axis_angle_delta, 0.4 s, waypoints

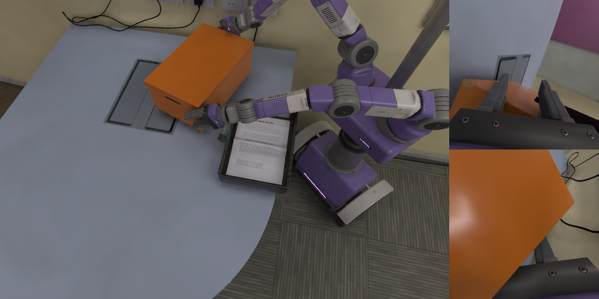R 374 -664 863, 54 -59 -61, -4 -74 68, 30. L 688 -304 876, 69 -60 -41, 36 -20 91, 52. Camera 926 325 1769, -26 -44 -86, -84 54 -2

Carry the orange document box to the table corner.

right position: -7.1 3.6 -0.2; rotation: 0.23 -0.01 -0.97 9.1; gripper: 3.0
left position: -2.6 -2.6 0.0; rotation: -0.03 -0.02 -1.00 9.9; gripper: 4.9
